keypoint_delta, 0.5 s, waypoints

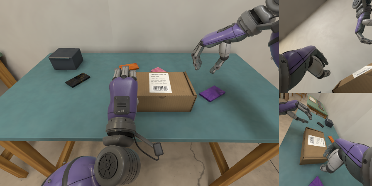R 217 232 383, 0 100 0, -85 0 53, 30, tips 15 24 125, 21 69 125, 4 69 125, -13 70 122. L -26 237 315, 0 31 95, 0 95 -31, 18, tips 15 -30 124, 21 -63 125, 5 -63 125, -12 -64 122. Base. Head 0 42. Camera 384, 0 67 74, 100 0 0

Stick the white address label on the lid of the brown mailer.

R502499501506500498498501503t500500500i500500500m500500500r500500500 L500500500500504499500496501t500500500i500501500m500501500r500500500
